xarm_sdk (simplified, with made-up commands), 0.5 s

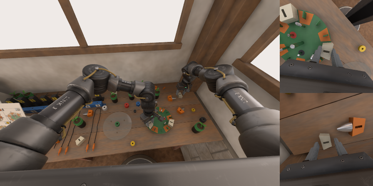R 652 -397 870, 0 0 -100, -3 100 0, 50. L 376 -84 900, -16 -10 -98, -54 84 0, 31. Base. Head -3 50. Camera 127 -4 1525, 64 -3 -77, -5 -100 0
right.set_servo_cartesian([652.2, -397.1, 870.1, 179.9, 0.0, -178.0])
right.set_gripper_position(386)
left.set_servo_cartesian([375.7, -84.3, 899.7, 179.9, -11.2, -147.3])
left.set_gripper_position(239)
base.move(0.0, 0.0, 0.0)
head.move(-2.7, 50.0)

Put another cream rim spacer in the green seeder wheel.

right.set_servo_cartesian([652.5, -397.2, 856.4, 179.9, 0.0, -178.0])
left.set_servo_cartesian([376.1, -84.4, 888.2, 180.0, -11.1, -147.3])
left.set_gripper_position(0)
base.move(0.2, 0.0, 0.0)
head.move(-2.6, 50.0)
